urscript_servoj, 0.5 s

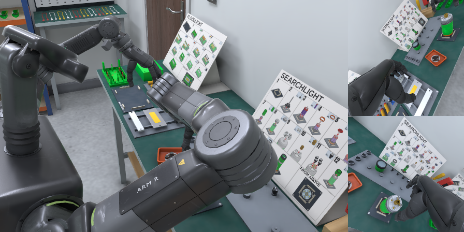R joints 137 22 -105 113 -95 83 -80, 471 -41 987, 0 0 -100, 98 -20 0, 57, tips 15 -4 125, 15 92 126, 6 43 74, -10 40 66, -22 39 59. L joints 104 73 -67 98 104 -81 -12, 492 350 1007, 0 0 -100, -77 64 0, 67, tips 15 -6 124, 21 -88 126, 4 -88 126, -13 -88 122, -28 -90 109. Torso joints 178. Base. Camera 33 -611 1533, 44 72 -53, 85 -52 0
servoj([2.3888, 0.3908, -1.8286, 1.9674, -1.6565, 1.4545, -1.3974]) # right
rq_move(104) # right
set_thumb([0.015, -0.004, 0.125]) # right
set_index([0.015, 0.092, 0.126]) # right
set_middle([0.006, 0.043, 0.074]) # right
set_ring([-0.010, 0.040, 0.066]) # right
set_little([-0.022, 0.039, 0.059]) # right
servoj([1.8213, 1.2693, -1.1704, 1.7095, 1.8075, -1.4116, -0.2087]) # left
rq_move(77) # left
set_thumb([0.015, -0.006, 0.124]) # left
set_index([0.021, -0.088, 0.126]) # left
set_middle([0.004, -0.088, 0.126]) # left
set_ring([-0.013, -0.088, 0.122]) # left
set_little([-0.028, -0.090, 0.109]) # left
set_torso([0.178])
set_base([0.000, 0.000, 0.0000])

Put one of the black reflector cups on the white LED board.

servoj([2.2695, 0.2022, -1.9257, 1.5734, -1.6886, 1.4542, -1.3804]) # right
rq_move(186) # right
set_thumb([0.015, 0.017, 0.125]) # right
set_index([0.015, 0.069, 0.126]) # right
set_ring([-0.010, 0.040, 0.065]) # right
set_little([-0.021, 0.039, 0.059]) # right
servoj([1.8704, 1.2744, -1.2312, 1.7084, 1.8215, -1.3961, -0.2133]) # left
rq_move(78) # left
